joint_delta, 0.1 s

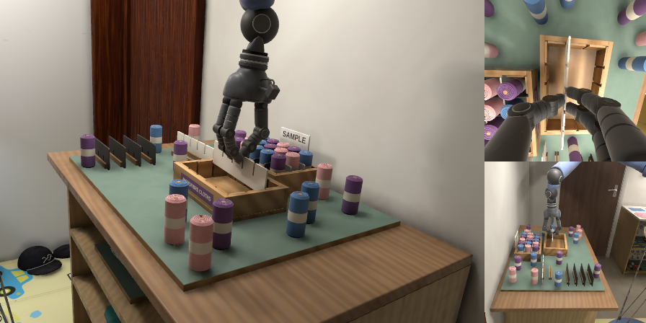R joints 110 23 -128 105 -59 16 -29, 726 -105 115, -8 -1 -100, -95 -28 8, 0, tips 0 -10 176, 15 9 178, -15 9 178. Torso joints 717. Base. Camera 479 -918 339, 29 92 -28, 96 -28 8

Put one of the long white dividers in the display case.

R473501521493475478496500t500519491i500484493m500486493 T499 B500500500
